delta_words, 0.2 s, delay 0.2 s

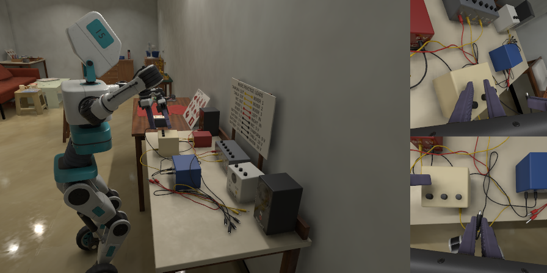R -279 481 1365, 18 98 0, 7 -1 -100, 11. L -207 527 1522, 34 64 -69, -4 -72 -69, 23. Base. Camera 696, 1 36 93, 100 -4 0

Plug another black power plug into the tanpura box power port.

R left 55 down 71 away 71 ccw 4 tipright 1 close 11 L right 0 tipaway 0 B500500500
